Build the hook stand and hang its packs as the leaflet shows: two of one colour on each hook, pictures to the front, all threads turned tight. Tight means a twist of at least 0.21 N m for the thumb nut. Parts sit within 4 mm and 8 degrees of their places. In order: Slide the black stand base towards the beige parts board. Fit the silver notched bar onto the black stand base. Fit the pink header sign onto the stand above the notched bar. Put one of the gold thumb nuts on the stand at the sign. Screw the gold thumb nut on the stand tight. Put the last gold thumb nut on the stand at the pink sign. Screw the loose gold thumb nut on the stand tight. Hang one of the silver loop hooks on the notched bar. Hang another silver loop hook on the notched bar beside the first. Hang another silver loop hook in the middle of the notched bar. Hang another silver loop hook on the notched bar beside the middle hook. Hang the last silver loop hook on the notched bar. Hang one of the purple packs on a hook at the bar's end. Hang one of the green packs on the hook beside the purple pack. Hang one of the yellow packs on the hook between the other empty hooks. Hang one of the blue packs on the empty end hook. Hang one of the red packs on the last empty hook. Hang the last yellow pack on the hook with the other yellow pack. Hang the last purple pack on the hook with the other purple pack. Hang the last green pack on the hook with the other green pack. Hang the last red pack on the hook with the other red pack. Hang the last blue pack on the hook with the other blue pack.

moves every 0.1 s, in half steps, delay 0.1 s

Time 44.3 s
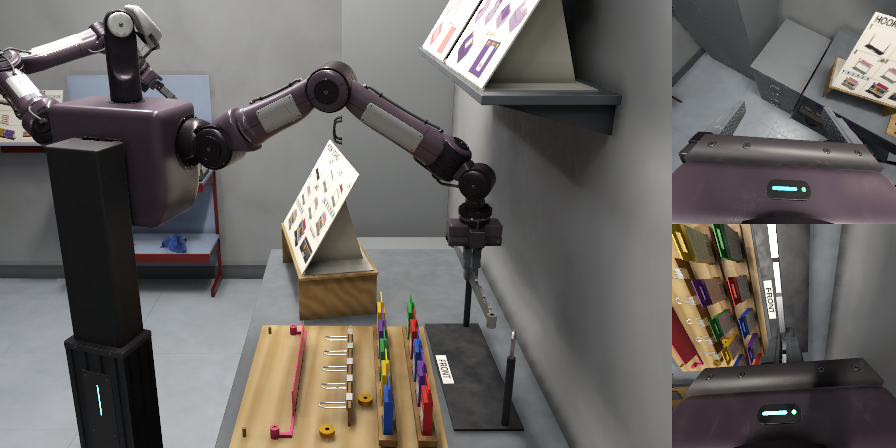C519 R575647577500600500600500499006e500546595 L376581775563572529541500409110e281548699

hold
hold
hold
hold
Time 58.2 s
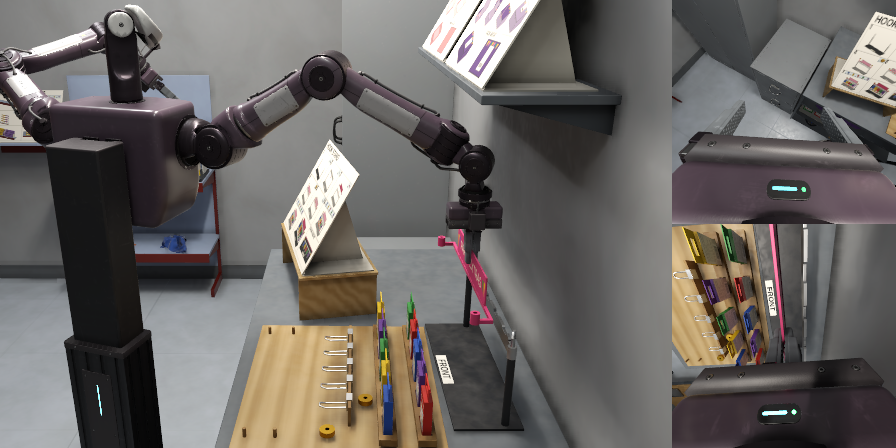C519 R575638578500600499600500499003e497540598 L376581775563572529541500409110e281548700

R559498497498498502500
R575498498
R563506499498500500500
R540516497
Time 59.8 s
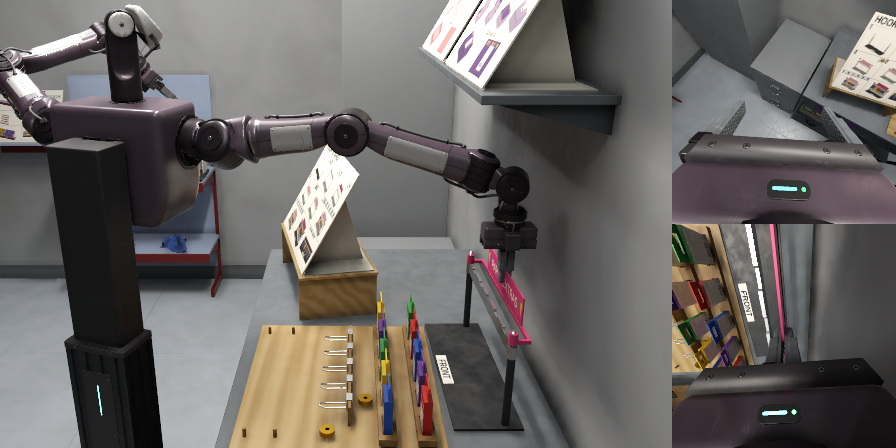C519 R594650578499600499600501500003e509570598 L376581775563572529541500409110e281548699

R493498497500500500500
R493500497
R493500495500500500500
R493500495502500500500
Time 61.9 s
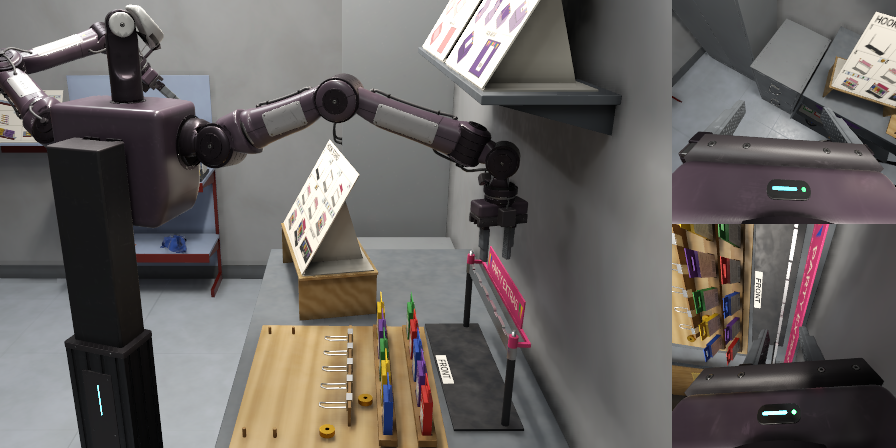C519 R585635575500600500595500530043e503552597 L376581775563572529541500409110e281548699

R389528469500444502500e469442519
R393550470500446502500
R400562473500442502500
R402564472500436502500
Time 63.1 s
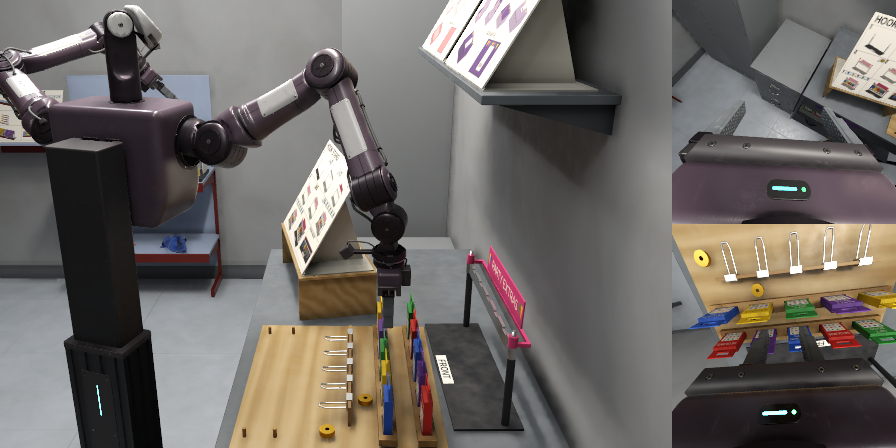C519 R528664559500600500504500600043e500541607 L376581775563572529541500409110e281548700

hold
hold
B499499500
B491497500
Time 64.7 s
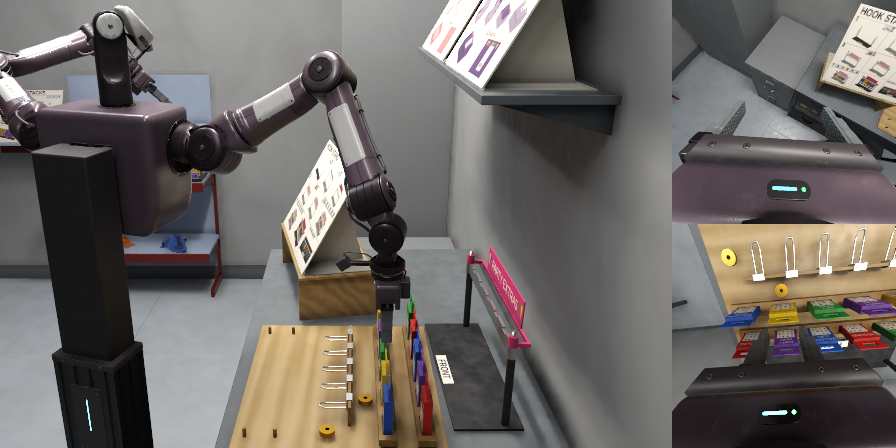C519 R526664544500600500504500600043e499541592 L374580760563572529542500409110e279548684

hold
hold
R484500501 L496500501
R469506497
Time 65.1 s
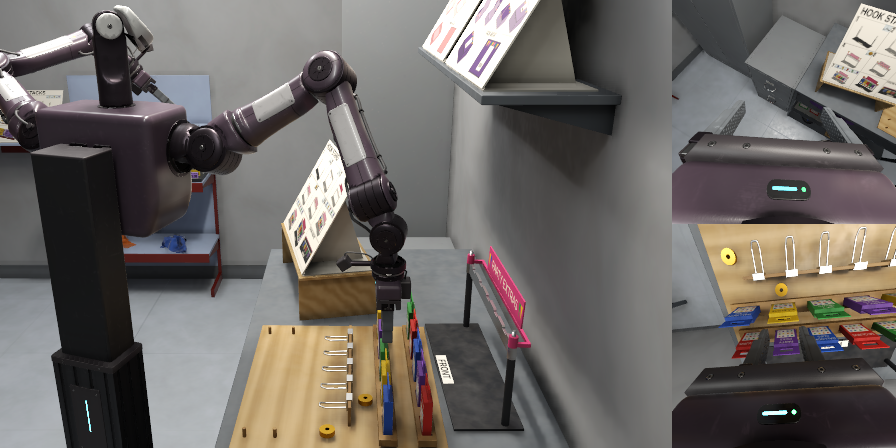C519 R527664545500600500504500600043e498541592 L374581761563572529542500409110e280548684

R458518497
R456530503
R467530507
R481524506500498500500
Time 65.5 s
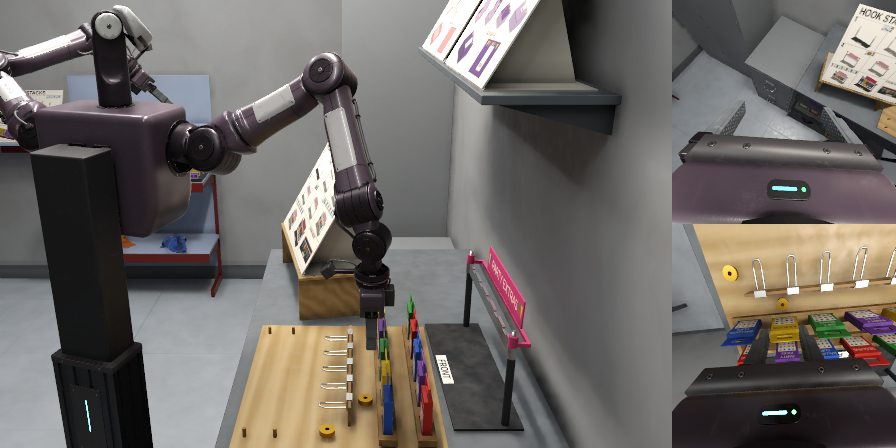C519 R519668545500600500504500600043e499542592 L374580760563572529542500409110e280548684

hold
R496504501
hold
hold
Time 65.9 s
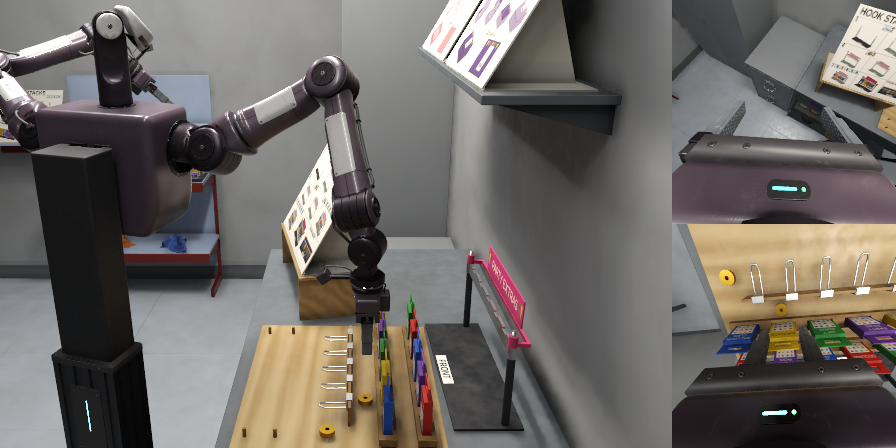C519 R517672546500600500503500600043e500544592 L374581760563572529542500409110e280548684

hold
hold
hold
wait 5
R499500496
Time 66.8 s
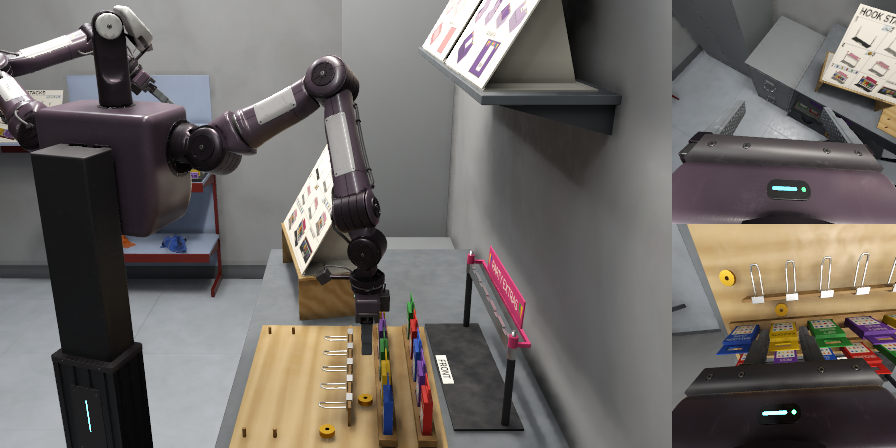C519 R517672546500600500503500600043e500544592 L374581760563572529542500409110e280548684

hold
hold
hold
R498514498
R496534499
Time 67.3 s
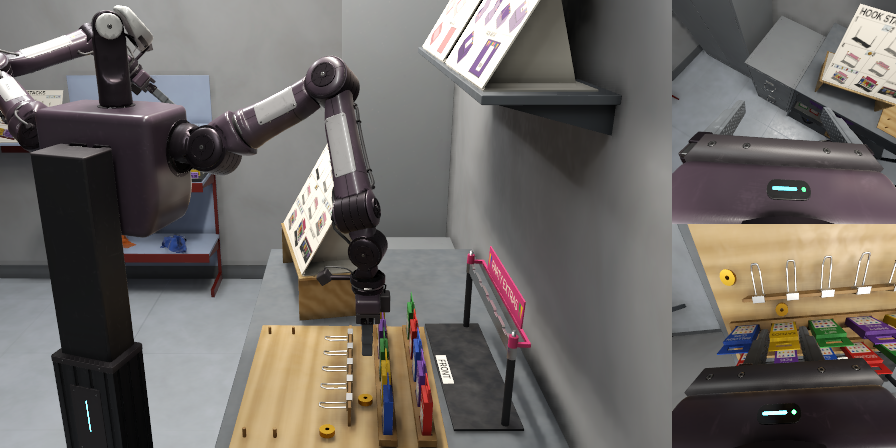C519 R517672545500600500503500600043e500544591 L374581760563572529542500409110e280548684

R495558497
R496576493
R496586493500502500500
R497586495
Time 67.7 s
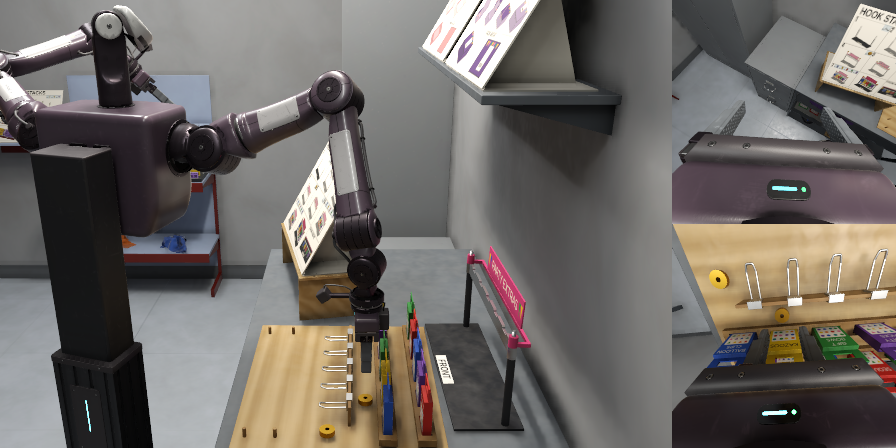C519 R517684545500600500503500600043e503552586 L374581760563572529542500409110e280548684

R497572497
R498554498
R498536498
R496524501
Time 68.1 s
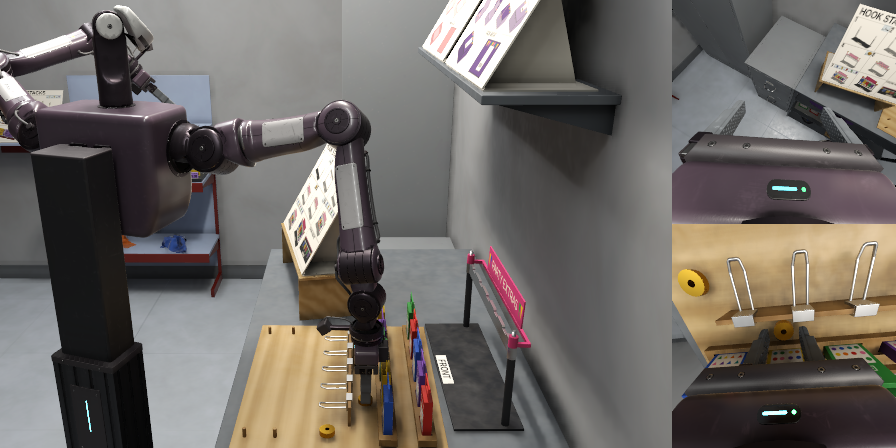C519 R517700544500600500504500600043e506565581 L374580760563572529542500409110e280548684

R498512498
hold
hold
R498498498500500500481
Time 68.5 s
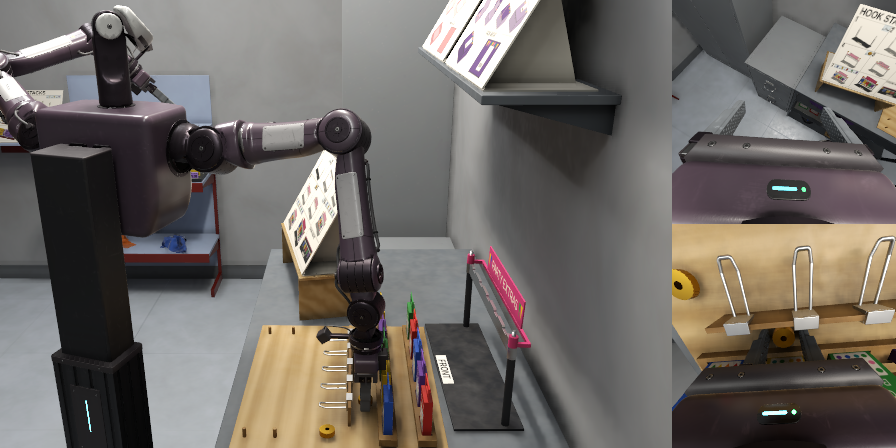C519 R516704544500600500504500600043e506568579 L374581760563572529542500409110e280548684

hold
hold
hold
hold
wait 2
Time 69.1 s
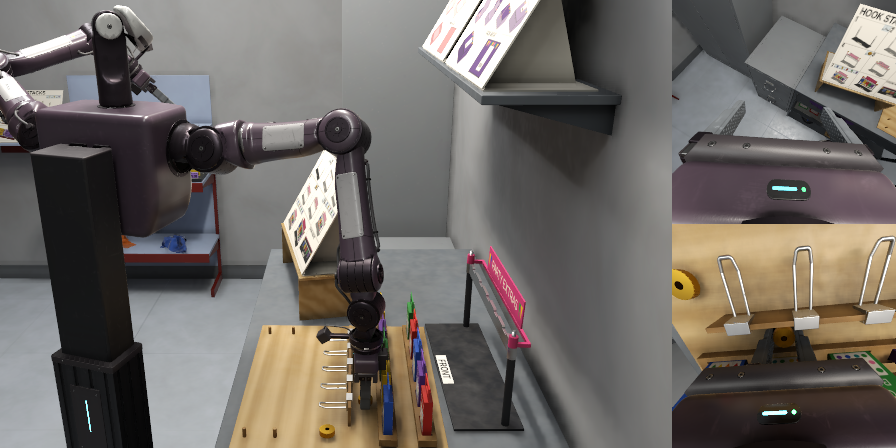C519 R516704544500600500504500600029e506568579 L374581760563572529542500409110e280548684

hold
R498480498
R498458498500498500500
R496436501500486500500
R495420507500472500500
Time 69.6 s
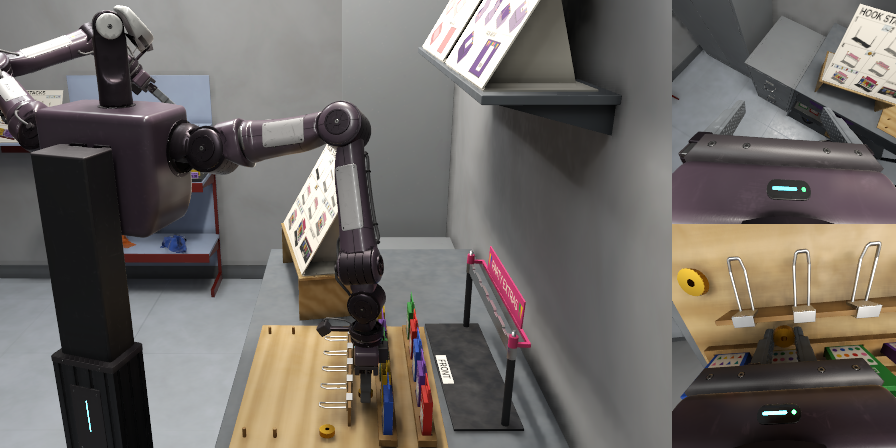C519 R516700544500600500503500600029e506564581 L375580760563572529542500409110e280548684

R494406522500454500500
R492402539500436502500
R498414556500428502500
R507430568502426500500
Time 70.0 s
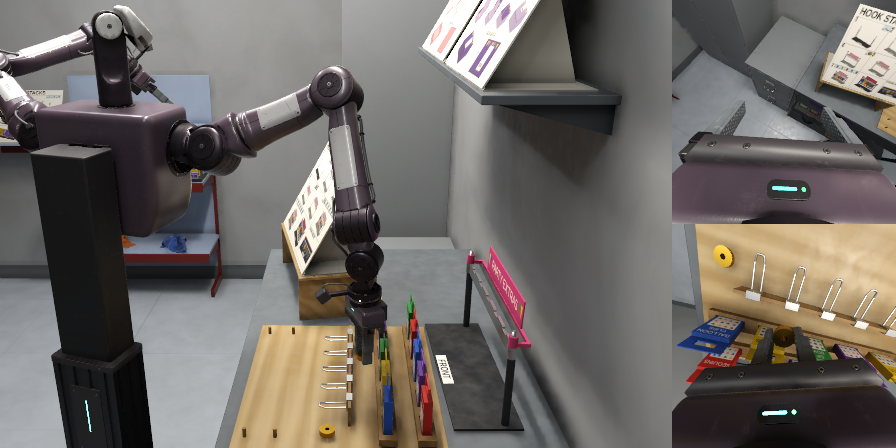C519 R516678551500600499463501593029e502549591 L374581760563572529542500409110e280548684

R522444575502426502500
R539452577500426502500e477468573
R558460578500428500500e481482565
R574464576502428500500e485490554
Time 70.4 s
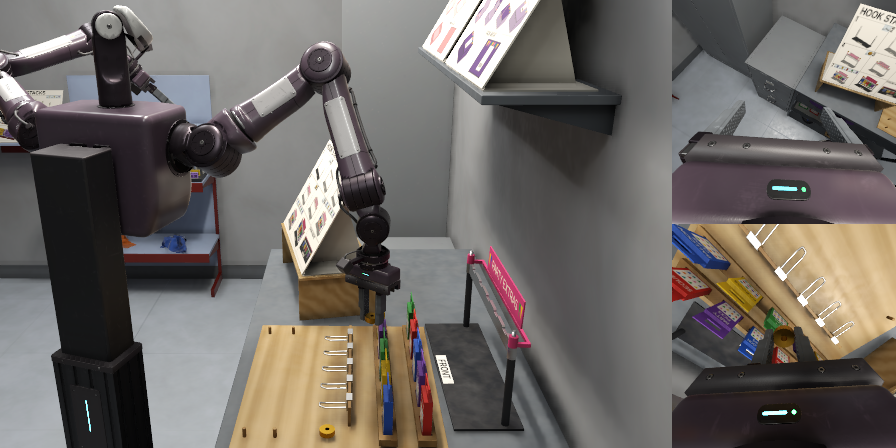C519 R522666568500600499419500558029e497538607 L374581760563572529542500409110e280548684

R583468572502426500500
R584470566500426500500
R579472563500428500500
R574474558502428500500
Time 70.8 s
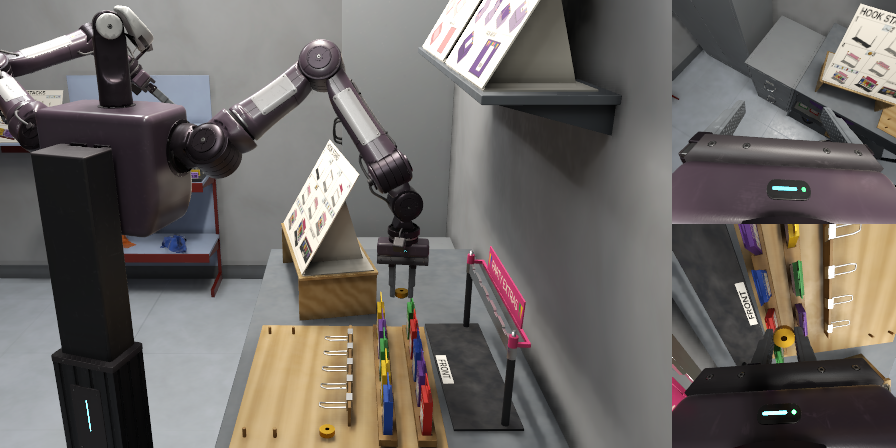C519 R541659584500600500400500505029e494537617 L374581760563572529542500409110e280548684

R562476552502428500500
R556474549500428500500
R554472552500426498500e506522527
R555470554502426498500e507524523
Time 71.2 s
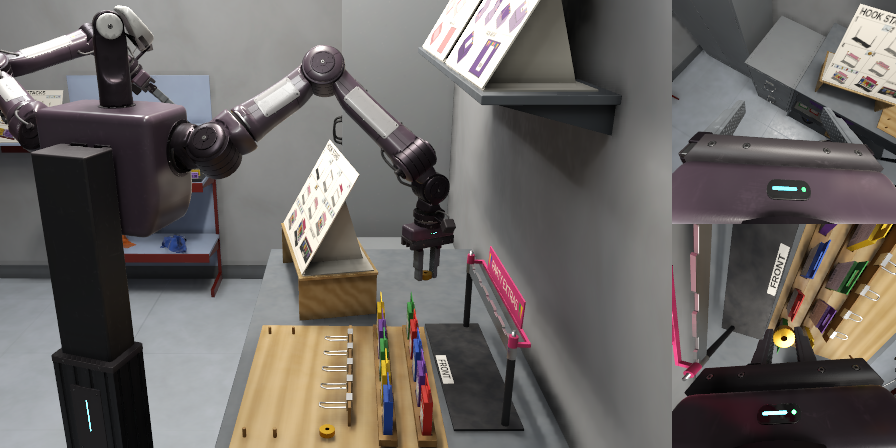C519 R555654596499600500413499451029e495541621 L374580760563572529542500409110e280548684

R558466561502428500500
R565464566500428500500
R575470572500428500500
R578480577500432500500
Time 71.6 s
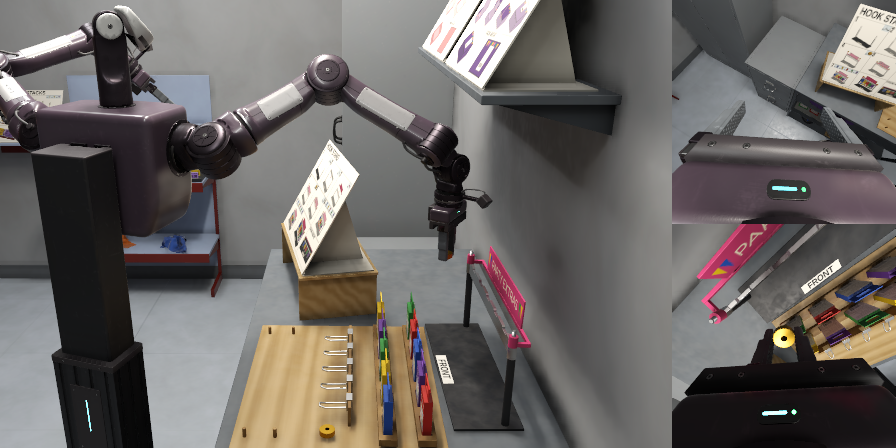C519 R569647610500600500453499412029e497546624 L374581760563572529542500409110e280548684

R577494571502440500500
R571504562502450498500
R552508544502464498500e529572465
R532506526502478498500e516548478
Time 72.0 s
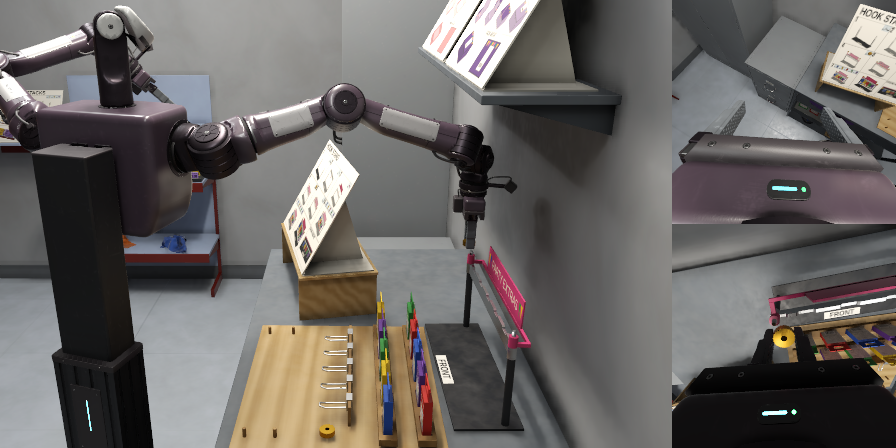C519 R586647626499600499494499400029e506560616 L375581760563572529542500409110e280548684

R513500512502490498500e506524490
R501496504e502510500
hold
hold
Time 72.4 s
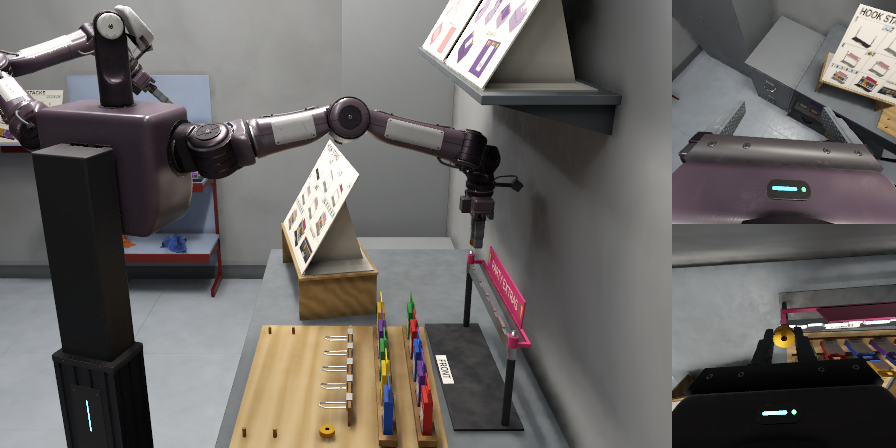C519 R589648628500600500501500400029e508566613 L374581760563572529542500409110e279548684

hold
hold
hold
hold
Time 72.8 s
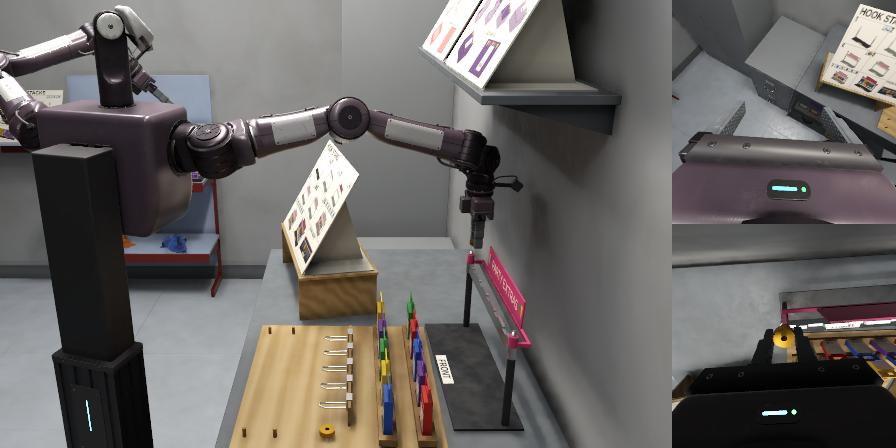C519 R589648628500600500501500400029e508566613 L374581760563572529542500409110e279548684

hold
hold
hold
R493496497
hold
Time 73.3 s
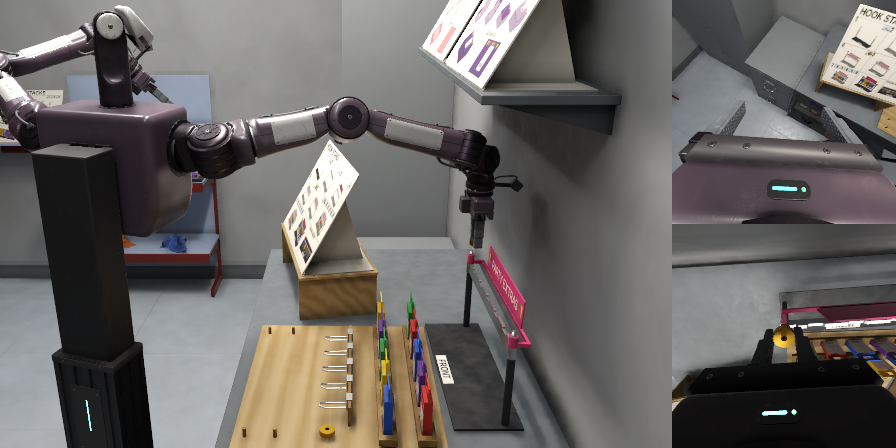C519 R589648628500600500501500400029e508566613 L374581760563572529542500409110e279548684

R494496499
hold
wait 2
R494498499
R489500498
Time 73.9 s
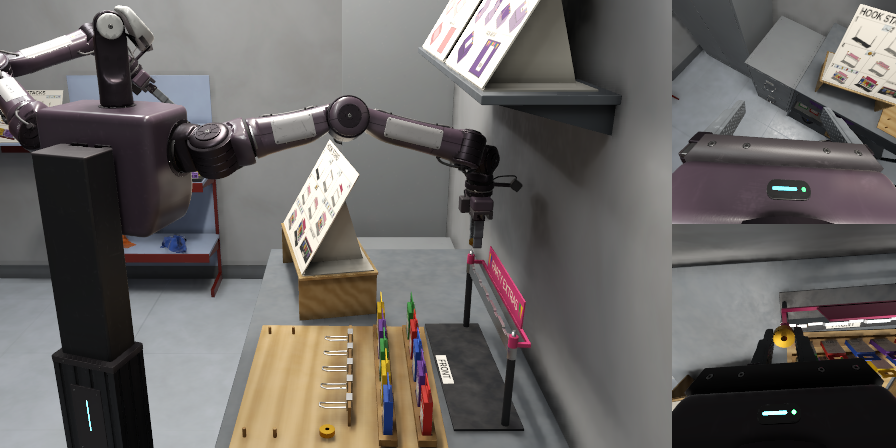C519 R589648628500600500501500400029e508566614 L374581760563572529542500409110e279548684

R487502499
R487504499e496492511
R487506499e496490509
R489506498e497494507
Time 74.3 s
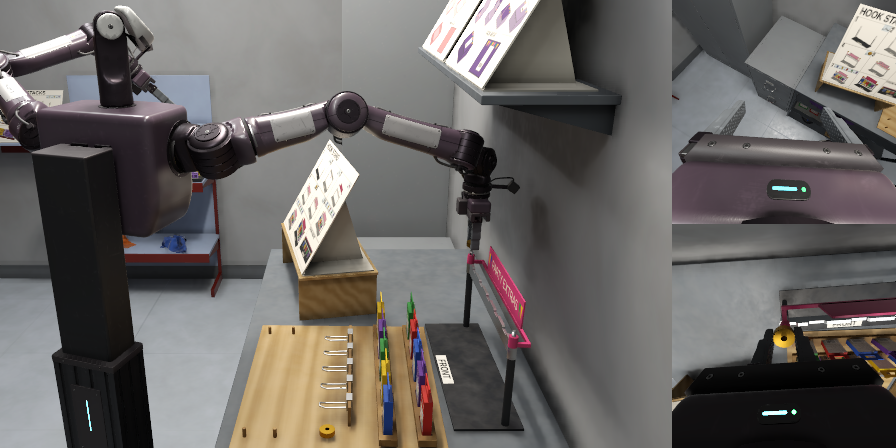C519 R587649629500600500501500400029e507564615 L374581760563572529542500409110e279548684

R494506499
R496508499
R495510497
R495496497
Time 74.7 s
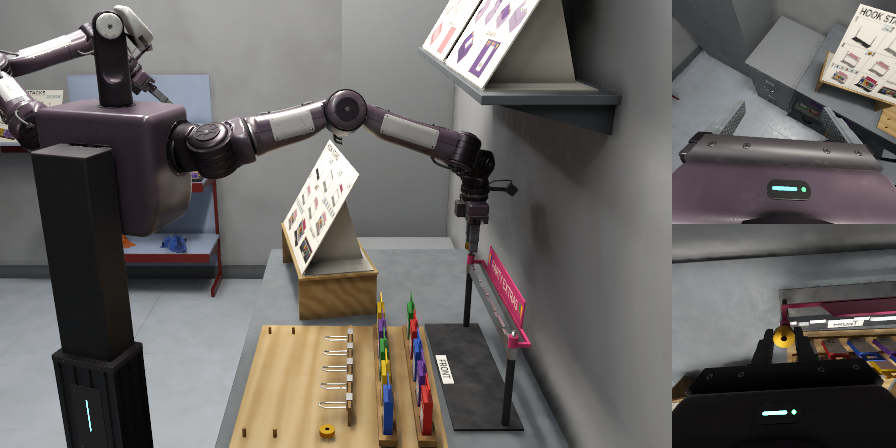C519 R586651629500600500501500400029e506563616 L374580760563572529542500409110e279548684

R497496497
hold
hold
hold
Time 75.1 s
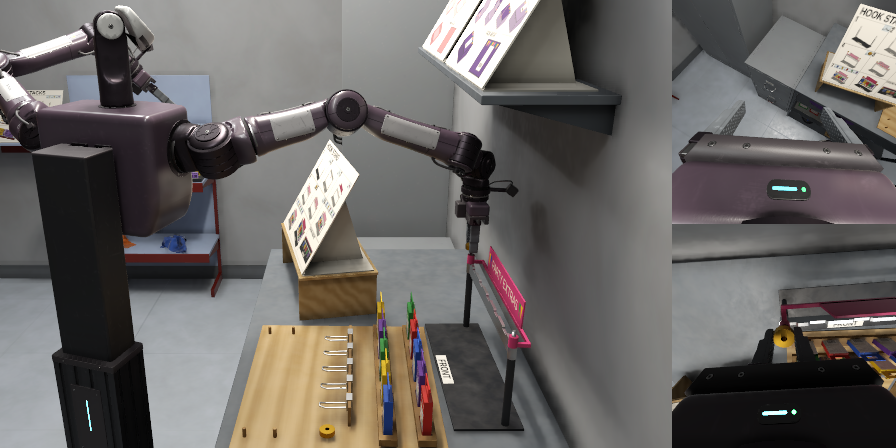C519 R587651628500600500501500400028e506563616 L375581760563572529542500409110e280548684

hold
R496498499
R496504499
R495508497
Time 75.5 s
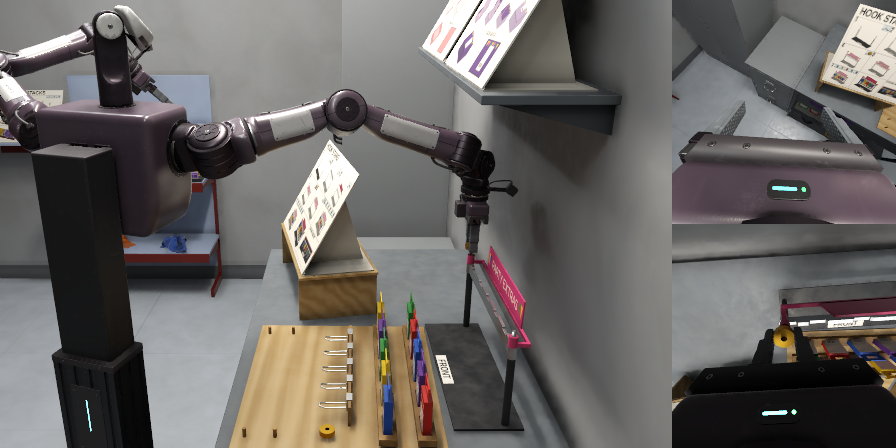C519 R586651628500600500501500400028e506563616 L374581760563572529542500409110e279548684

R496508499
R496502499
hold
hold
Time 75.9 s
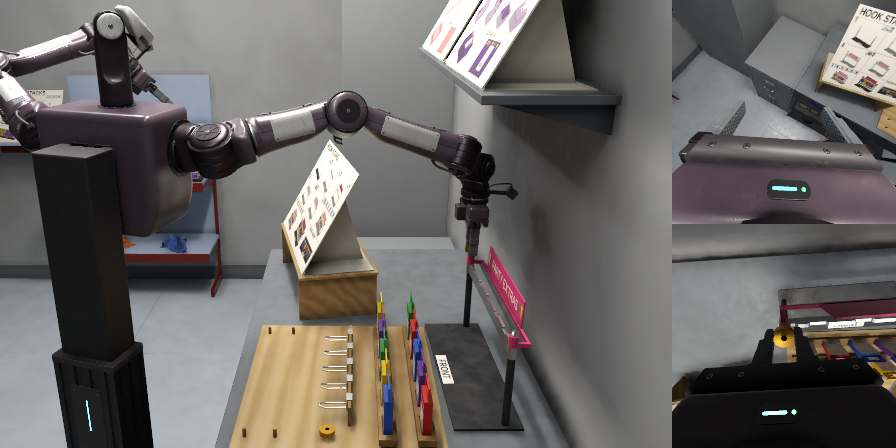C519 R586653628500600500501500400028e507564616 L375580760563572529542500409110e280548684

R496496501502544500500
R496496501502588500500
R496496499500602500500
R496496499500604500500
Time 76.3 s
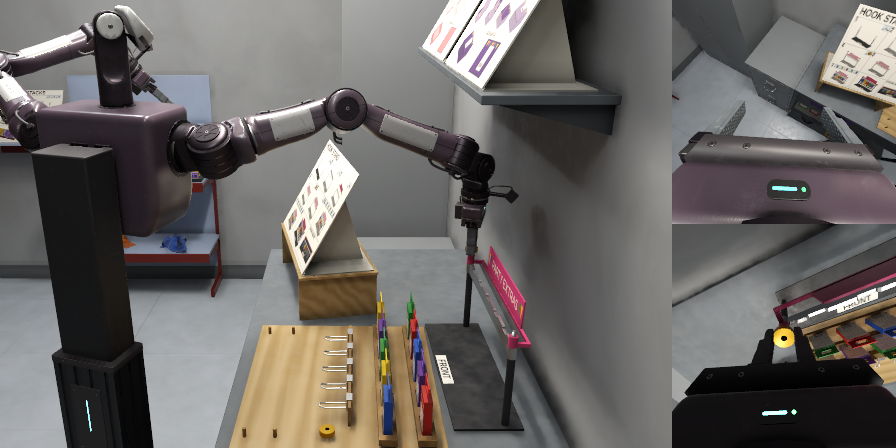C519 R586653628500600500459500409028e506562616 L374581760563572529542500409110e279548684

R496496501500606500500
R496496501500606500500
R496496499502604500500
R496496499502604500500
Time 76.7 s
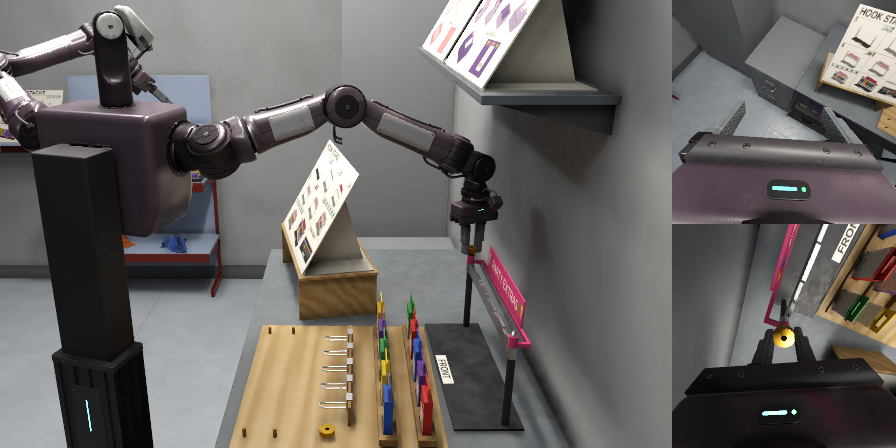C519 R586653628500600500406500466028e506559615 L374580760563572529542500409110e279548684

R496496499500606500500
R496496499500604500500
R496496499500604500500
R496496499500604500500
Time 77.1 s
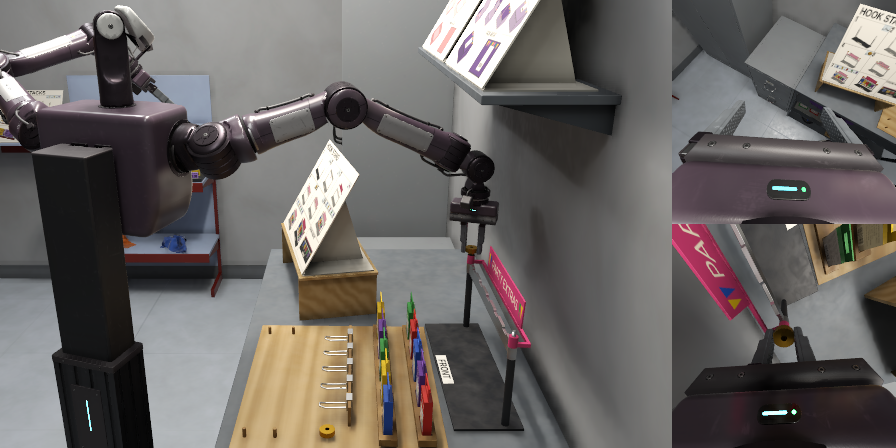C519 R586653628500600500410500544028e506558613 L374581760563572529542500409110e279548684

R496496499500604500500
R496496499500606500500
R496496499500604500500
R494496499500604500500
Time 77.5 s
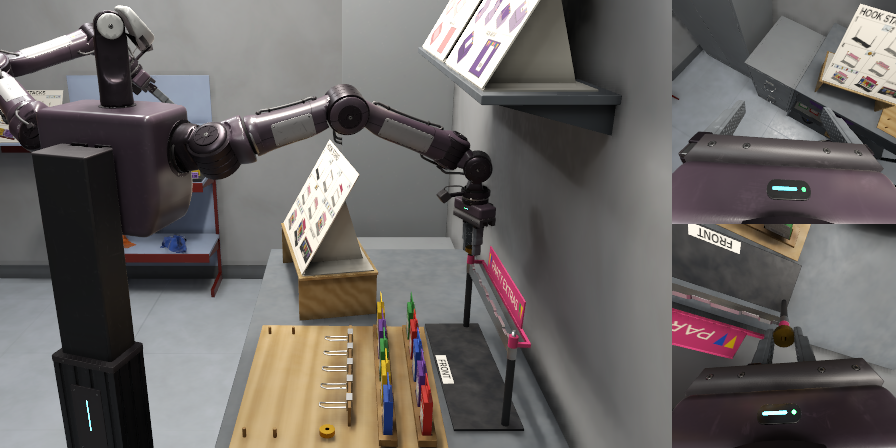C519 R586653628500600500470500595028e507560611 L374581760563572529542500409110e279548684

R494496499502604500500
R494496501502604500500
R494496499500604500500
R494496499500604500500e502516510
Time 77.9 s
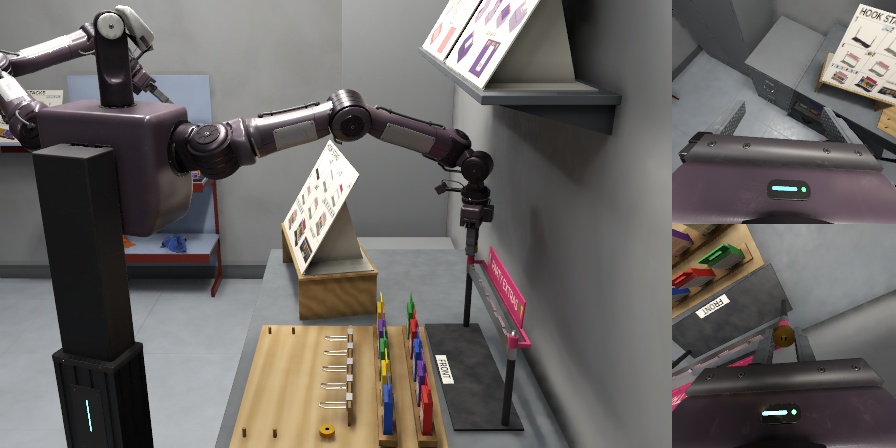C519 R586653628500600500547500588028e508563610 L375580760563572529542500409110e279548684

R494496499500606500500e501508506
R494496501500606500500e500504508
R496498501500604500500
R496498501502602500500e501506504
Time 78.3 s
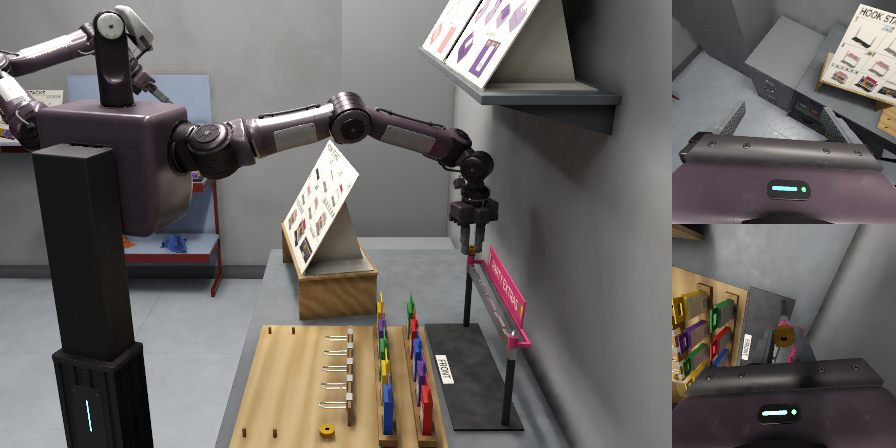C519 R586653628500600500596500527028e508565611 L374580760563572529542500409110e279548684

R496498501502604500500e499500504
R496498501500598500510e499500506
R496498501500560500500
hold
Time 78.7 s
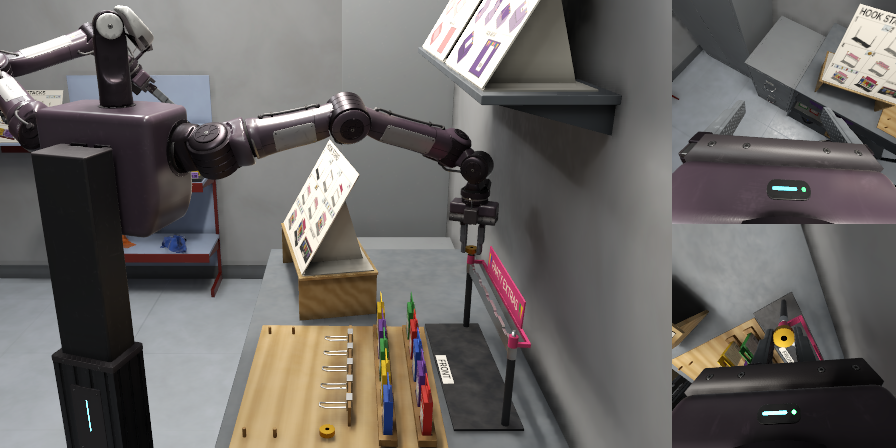C519 R586653628500600500589500455028e508565611 L374580760563572529542500409110e279548684

hold
R495496497500492500500
R495496495500456500500
R497496497500418500500
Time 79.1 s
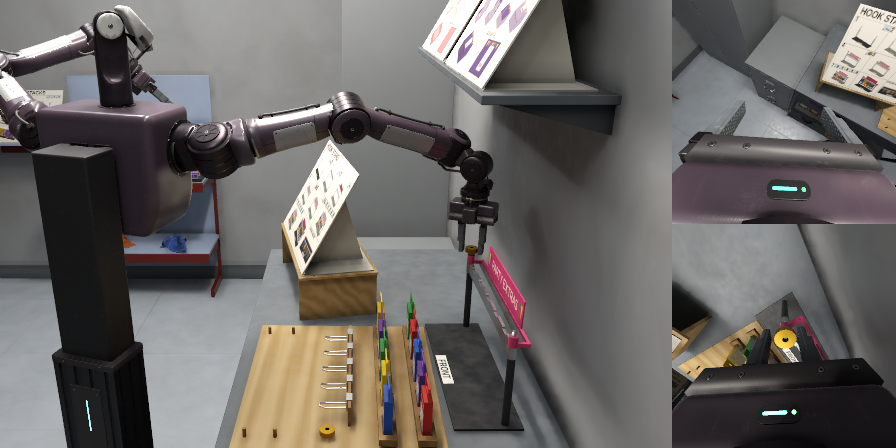C519 R586653629500600500591500458038e508565611 L374581760563572529542500409110e279548684

R497496497500400500500
R496498499500398500500
R496498499502398500500
R496496499502398500500
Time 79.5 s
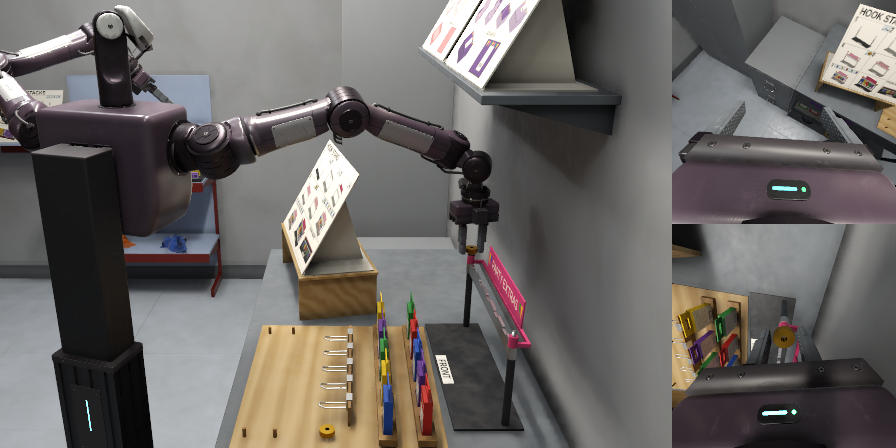C519 R586653628500600500595500532038e507562611 L374580760563572529542500409110e279548684

R496496499500398498500
R496498499500398498500
R498496498500400500500
R497498497500400500500
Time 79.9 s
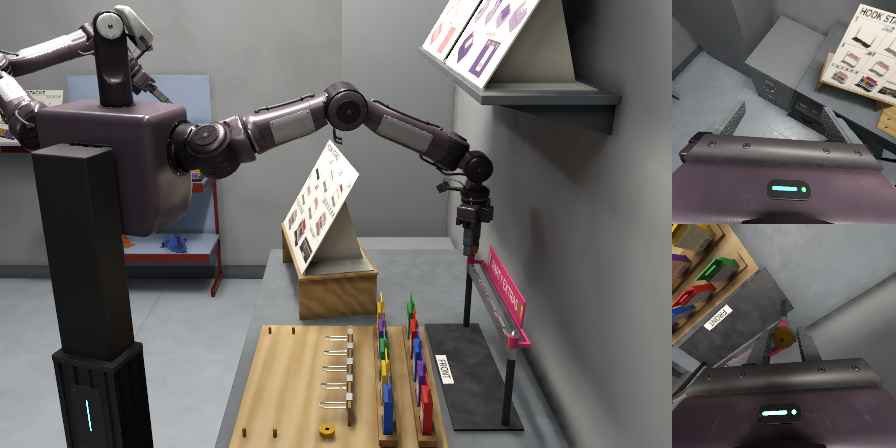C519 R586653628500600500544500590038e506559612 L374581760563572529542500409110e279548684

R496498499502398500500
R496498499502398500500
R496496499500398500500
R496496499500400498500
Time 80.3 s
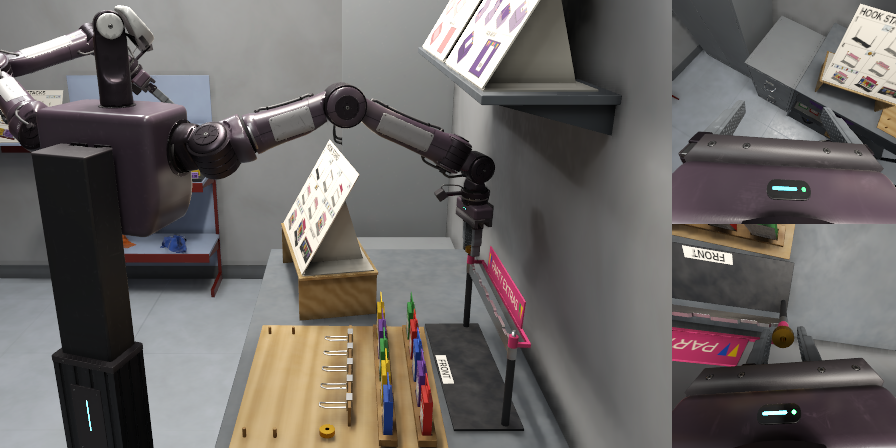C519 R586653628500600500468500595038e506558614 L374581760563572529542500409110e279548684

R498496498500400500500
R498498498500398500500
R495498497502398500500
R496498499502398500500
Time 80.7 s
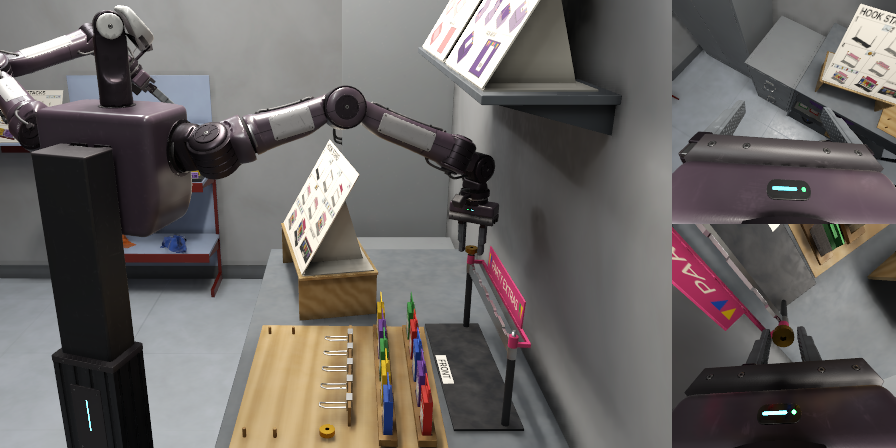C519 R586653628500600500411500545038e506560616 L374581760563572529542500409110e279548684

R495498497500400500500
R495498497500400500500e502512502
R496496499500398500500e500502500
R496496501500398500500e500502500
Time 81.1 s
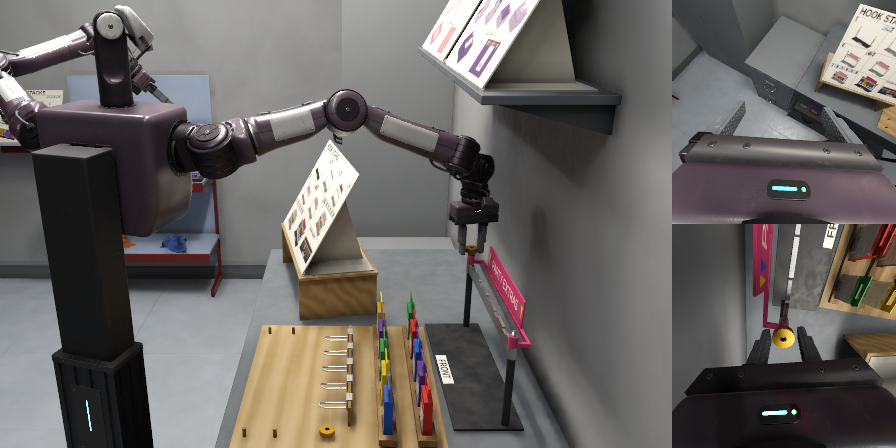C519 R586653628500600500405500469038e506563616 L374581760563572529542500409110e279548684

R496496501500398500500e502506500
R496498499500398500500e502506500
R497498497500398500500e500504502
R496498499500398500500e500504502
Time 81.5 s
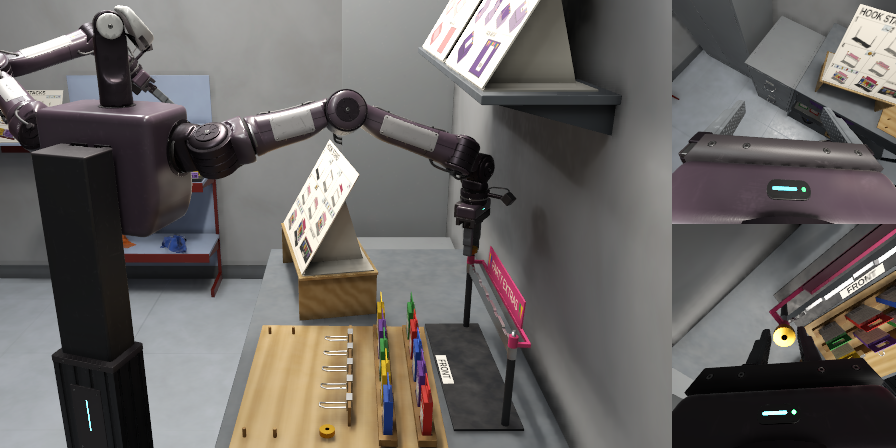C519 R586653628500600500455500411038e506563616 L374581760563572529542500409110e279548684

R496496499500398500500
R496496499500404500500
R495498497500442500500
R497498497500480500500
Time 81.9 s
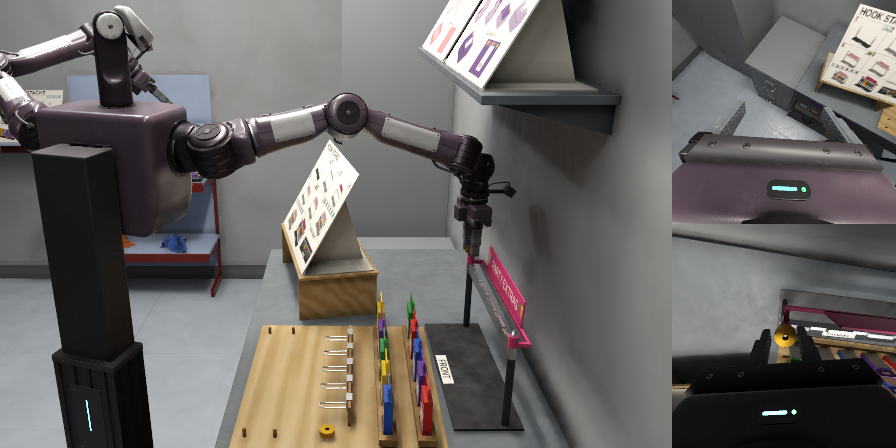C519 R586653629500600500525500403038e507565616 L374581760563572529542500409110e279548684

hold
R496496499500502500488
hold
hold
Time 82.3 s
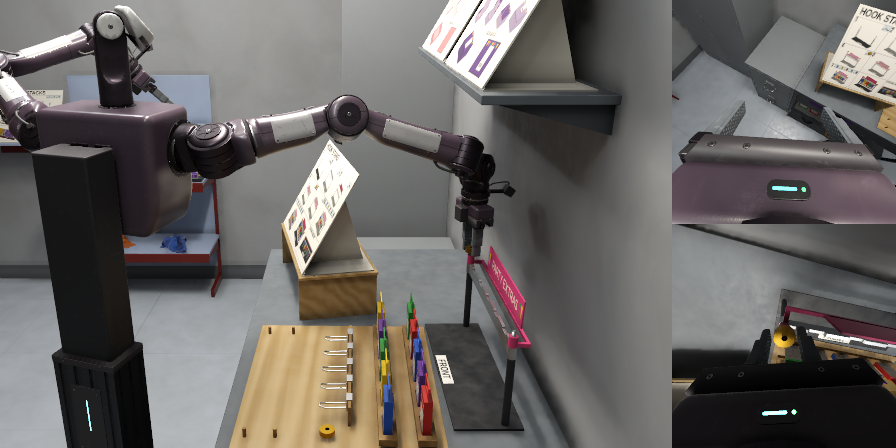C519 R586653628500600500528500404038e507566616 L374581760563572529542500409110e279548684

R496498499
hold
hold
hold
hold
